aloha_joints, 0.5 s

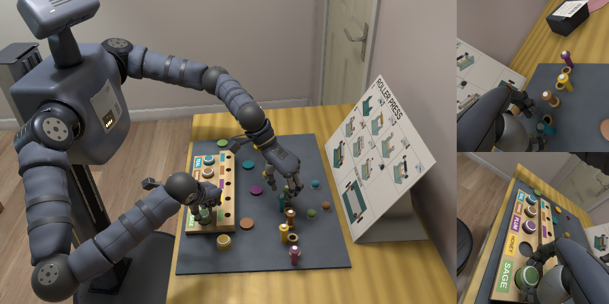R joints 36 56 -40 120 86 -72 -33, 414 -174 58, 0 0 -100, 16 99 0, 31, tips 15 24 124, 24 70 125, 6 70 125, -10 42 56, -22 42 51. L joints 74 5 -74 73 48 -68 38, 623 -98 90, 0 0 -100, -87 49 0, 35, tips 15 -23 124, 23 -74 125, 6 -73 125, -10 -40 65, -21 -39 59. Torso joints 655. Base. Camera 679 -893 848, -19 77 -61, 98 17 -9
[1.283, 0.092, -1.297, 1.277, 0.844, -1.185, 0.661, 0.37, 0.015, -0.023, 0.124, 0.023, -0.074, 0.125, 0.006, -0.073, 0.125, -0.010, -0.040, 0.065, -0.021, -0.039, 0.059, 0.621, 0.980, -0.695, 2.093, 1.508, -1.265, -0.579, 0.32, 0.015, 0.024, 0.124, 0.024, 0.070, 0.125, 0.006, 0.070, 0.125, -0.010, 0.042, 0.056, -0.022, 0.042, 0.051, 0.655, 0.000, 0.000, 0.000]

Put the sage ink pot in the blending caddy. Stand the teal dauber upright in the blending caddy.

[1.274, 0.094, -1.322, 1.271, 0.839, -1.157, 0.672, 0.36, 0.015, -0.022, 0.124, 0.023, -0.072, 0.125, 0.006, -0.072, 0.125, -0.010, -0.040, 0.067, -0.021, -0.039, 0.059, 0.606, 0.978, -0.702, 2.088, 1.495, -1.251, -0.589, 0.17, 0.017, 0.043, 0.119, 0.023, 0.059, 0.122, 0.006, 0.060, 0.122, -0.010, 0.042, 0.057, -0.022, 0.042, 0.051, 0.656, 0.000, 0.000, 0.000]
